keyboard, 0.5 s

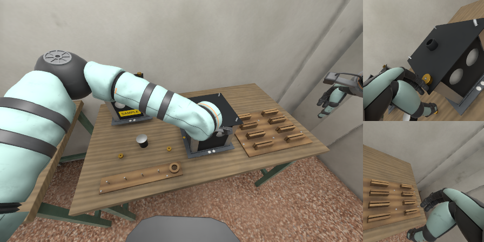R 433 272 299, 0 100 0, 60 0 80, 50, tips 13 8 105, 18 70 105, 3 71 105. L 46 396 302, 0 100 1, 13 1 -99, 28, tips 13 -17 105, 17 -57 104, 3 -58 104. Base. Head 2 42. Camera 1395, 0 74 68, 100 0 0

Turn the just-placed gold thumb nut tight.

R> w1 L> d15 w24 z5 index 1 -4 1 middle 1 -1 0
